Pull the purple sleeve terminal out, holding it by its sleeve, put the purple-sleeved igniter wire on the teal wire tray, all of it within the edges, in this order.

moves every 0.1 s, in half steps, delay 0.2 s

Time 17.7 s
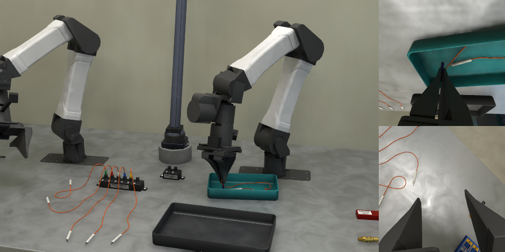C519 R386621547525576441422480441075 L517643556487594468593500462004

hold
hold
L500502500500500500500
L499488502
L501466503
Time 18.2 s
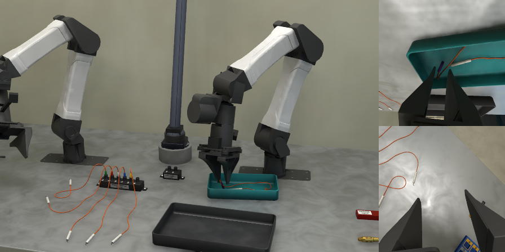C519 R386621547525576441422480441075 L517643556487594468593500463022

L498436503500500500519
L493410505
L488398509499500502524
L488398516
L488410521500500500516
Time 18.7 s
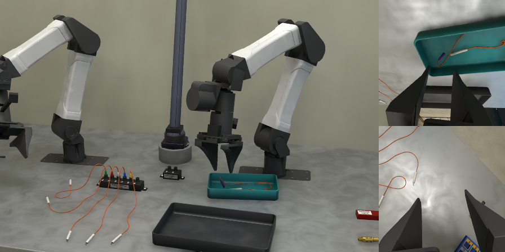C519 R386621547525576441422480441075 L516630557487594468593500462052

L486430520
L492456514
L496478507
hold
hold
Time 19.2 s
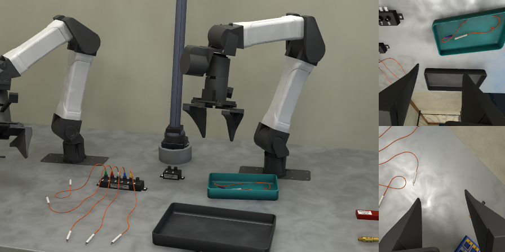C519 R386621547525576441422480441075 L513613561487594468593501462075

hold
hold
hold
hold
hold
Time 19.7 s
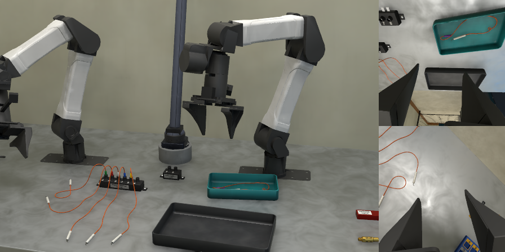C519 R386621547525576441422480441075 L513612561487594469593501462075

hold
hold
hold
hold
hold
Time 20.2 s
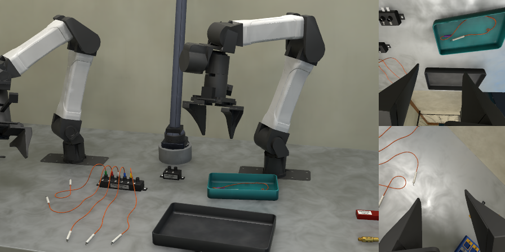C519 R386621547525576441422480441075 L513612561487594469593501462075

hold
hold
hold
hold
hold
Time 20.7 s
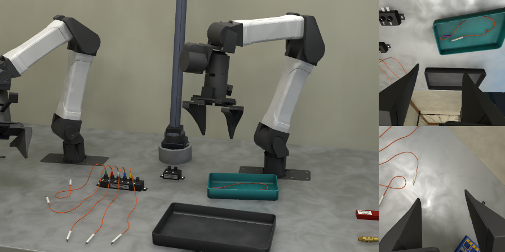C519 R386621547525576441422480441075 L513612561487594469593501462075

hold
hold
hold
hold
hold
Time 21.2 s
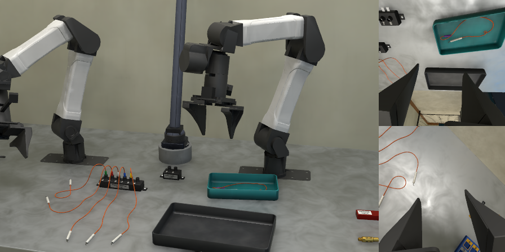C519 R386621547525576441422480441075 L513612561487594469593501462075

hold
hold
hold
hold
hold
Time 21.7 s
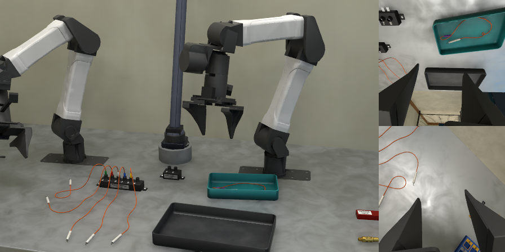C519 R386621547525576441422480441075 L513612561487594469593501462075

hold
hold
hold
hold
hold
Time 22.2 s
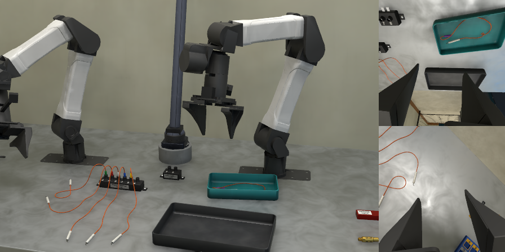C519 R386621547525576441422480441075 L513612561487594469593501462075

done
